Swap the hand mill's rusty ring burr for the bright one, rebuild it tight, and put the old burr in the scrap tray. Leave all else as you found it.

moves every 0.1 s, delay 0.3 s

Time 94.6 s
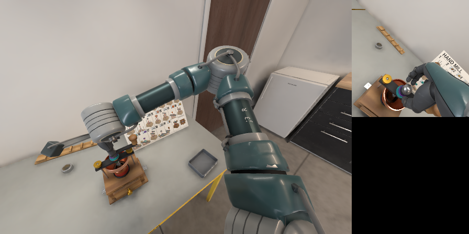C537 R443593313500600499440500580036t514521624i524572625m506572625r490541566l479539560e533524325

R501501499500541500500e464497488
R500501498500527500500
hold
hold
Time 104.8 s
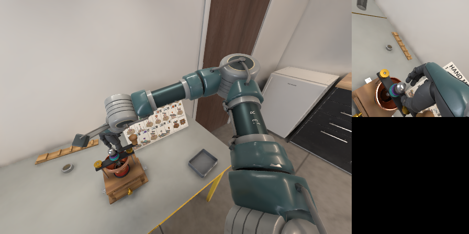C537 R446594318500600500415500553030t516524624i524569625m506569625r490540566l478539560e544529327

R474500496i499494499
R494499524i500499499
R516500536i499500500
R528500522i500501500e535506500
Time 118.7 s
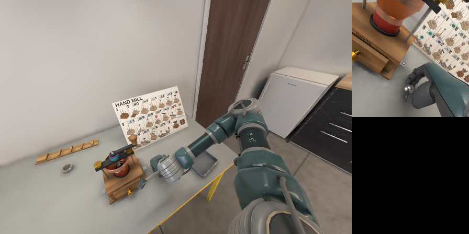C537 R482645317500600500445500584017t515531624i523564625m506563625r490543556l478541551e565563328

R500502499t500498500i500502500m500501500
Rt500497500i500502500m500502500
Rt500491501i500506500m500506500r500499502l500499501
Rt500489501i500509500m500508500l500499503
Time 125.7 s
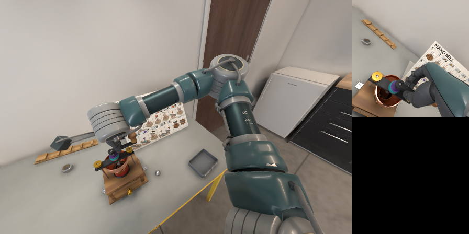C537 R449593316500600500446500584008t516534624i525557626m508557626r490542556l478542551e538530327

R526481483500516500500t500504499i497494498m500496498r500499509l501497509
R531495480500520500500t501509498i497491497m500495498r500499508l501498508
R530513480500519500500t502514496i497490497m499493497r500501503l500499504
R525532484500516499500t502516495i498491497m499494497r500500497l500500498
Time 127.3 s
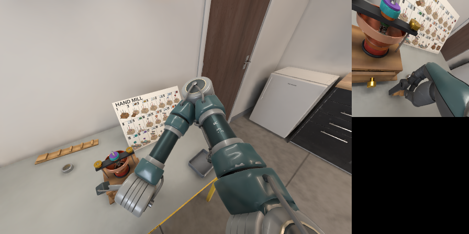C537 R478631299500600500505500600000t517539623i523551625m506552624r490541558l479541552e522548331

R501515498r500500502l500500502
R500510498500501499500r500500502
R500504499r500500502l500500502
Rr500500502
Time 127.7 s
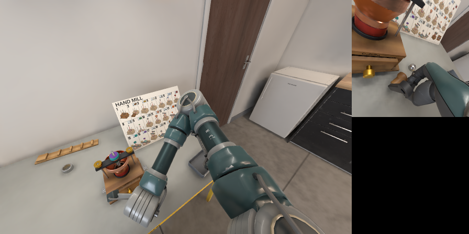C537 R481642297500600500511500599003t515537624i523556626m506556625r490540562l478540556e519558331

R500502499500500500500r500500502
Ri501500499l501500501
hold
Rl500499501
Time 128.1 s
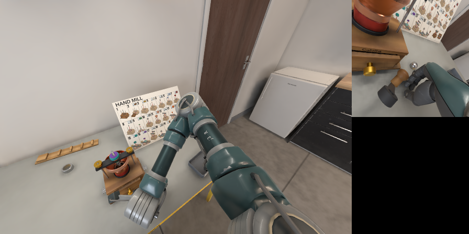C537 R481645297500600500512500599004t515538624i523556626m506556625r490540565l478540558e518560331

Rt500499500
hold
hold
R500489499t500496501i499503501m500503501l501500500
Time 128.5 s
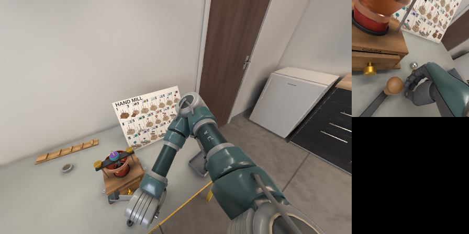C537 R481645297500600500512500599003t515538624i524556625m506556625r490540566l479540559e518560331

R499475499t500489501i499508501m500508501
R497461499500501500500t500485500i500513500m500513500
R493456498500504500500t500484500i500516500m500516500e502464497
R485453498500508500500t500488500i500514500m500514500e490451490
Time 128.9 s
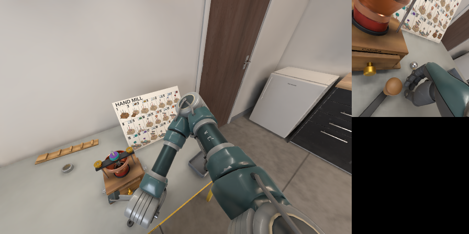C537 R481644297500600499512501599005t515537624i524557625m506557625r490540566l478539560e519559331

R477452498500512500500e482442483
R472452498500515500500e483446481
R470453500500516500500e485451478
R468457504500516500500e487460479
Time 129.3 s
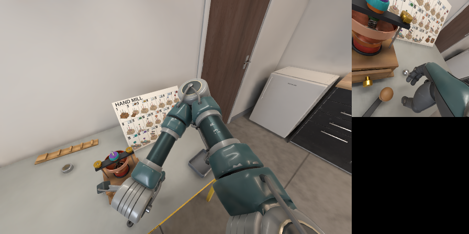C537 R478627297500600500518500598039t515520625i524574625m506574626r490540566l479539560e518544330

R465460510500515500500e488463478
R463466517500514500500e489475482
R462470523500512500500e488486487
R464477525500511500500
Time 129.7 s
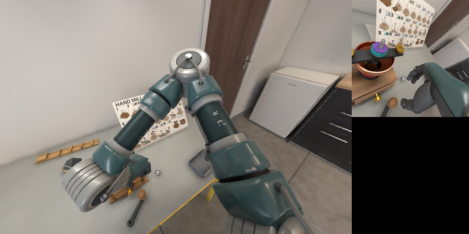C537 R466608298500600500538500592046t515517625i523577625m506577626r490540566l479539560e512524321

R467482525500509500500
R475496518501506500500
R483508512501504501500
R492517505
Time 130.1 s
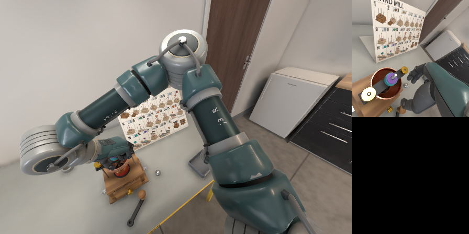C537 R452596307500600500554500584046t515517625i523577625m506577626r490540566l479539560e507517316

R497518501
R500513498500500500500
hold
R500500499
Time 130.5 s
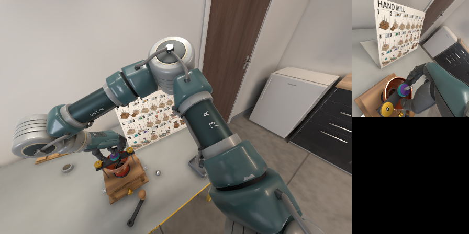C537 R444597313500600500560500580046t515517625i523577625m506577626r490540566l479539560e502520315

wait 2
Rt500508500i500494500m500494500
Rt500512500i500489500m500488500
Rt500507500i500488500
Rt500506500i500494500
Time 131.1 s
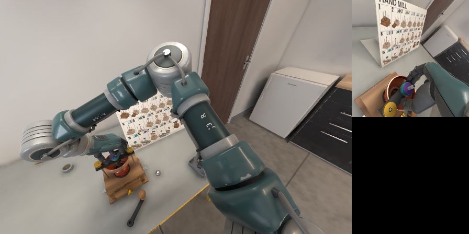C537 R444601313500600500560500580046t515517625i523577625m506577626r490540566l479539560e501522316

Rt501510498i500496499m500496498
Rt503529490i498487496m499488495r500500497l500500498
R500500498501494500500t505541481i497480493m499482491
R500500499501485500500t504535485i498482494m499485493r500500497l501500497
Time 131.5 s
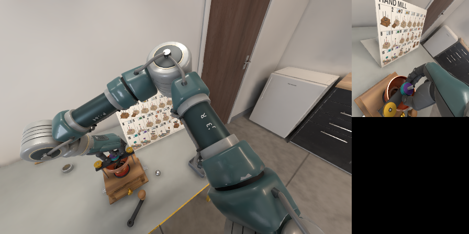C537 R444601313500600500560500580027t515525625i524568626m506567626r490540566l479539560e501522316

R500500500500471500500t503532487i498481494m500485494r500500497
R500499501500458499500t503528489i498483495m500487495r500500497l501501497
R500499501500450499500t503524492i498486496m500490497r500500497e536495511
R500500501500447500500t502519494i498489497m500493497r500500497l500500498
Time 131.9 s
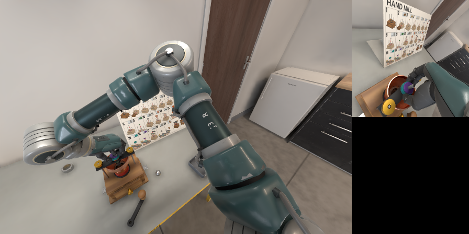C537 R444601312500600500549500587023t515529624i524568626m505565625r490540563l479539557e502522316

R500500500500447500500t502514496i499492498m501495499l500500498
R499500500500446500500t502511497i499493498m501497499r500501497l500500498e551508514
R499500500501457500500t501510498i499494499m501498500l500501498
R499500499501477500500t501512497i499493498m500497499r499501498
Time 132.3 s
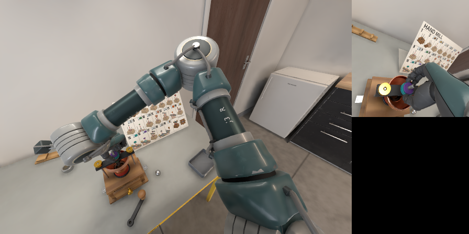C537 R444601313500600499482501598024t514528624i524568626m505565625r491540559l479540554e516520321

Rt501518495i499490497m500495498r499501499l500501499
Rt501519495m500494498
Rt502521494i498489497m500493497r500502499l500501499
R500500499500502500500t502517496i498492498m500494498r500501499
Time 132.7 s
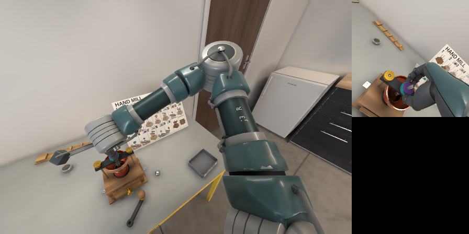C537 R443601313500600500438500579025t515527625i524568626m506565625r490541557l479540552e530522324

R499500498500506500500t501505499i499497500m500498500r500499500
R496500497500509500500t500499500i500501500m500501500l500499501
R484500497500507500500t501498500m500501500
R477500499t502499500i500502500m500502500
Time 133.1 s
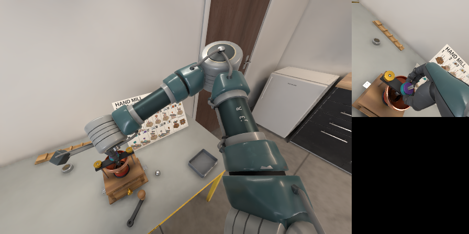C537 R444601313500600500439500579024t514527624i524567625m506565625r490542556l478542551e531522324

R497499511t502501500i500503500m500502500
R525499521t502500499i500506500m500506500r500500501l501500501
R537499510i500504500m500506500r500499504
R526499489t495507498r500499507l501499505
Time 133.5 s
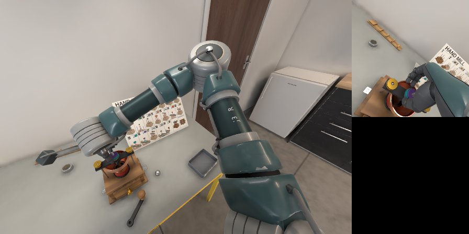C537 R438601313501600500445500583033t514519625i524569625m506567625r490541556l478541552e524522324

R494500471500500500500e481492495
R467500469t500501500r500500504l500499503
R461500486r500500502l500500502
R475500508r500500502l500500502
